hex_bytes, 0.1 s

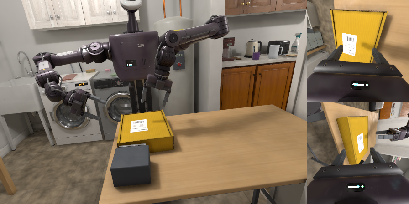R -272 294 731, 87 49 4, 49 -87 3, 77. L -24 281 745, -34 94 -4, 93 34 10, 92. Base. Camera 436, -3 35 94, 100 8 0

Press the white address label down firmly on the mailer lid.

7D68117A882480380733B7F289277488C7FA7E51C3800800800
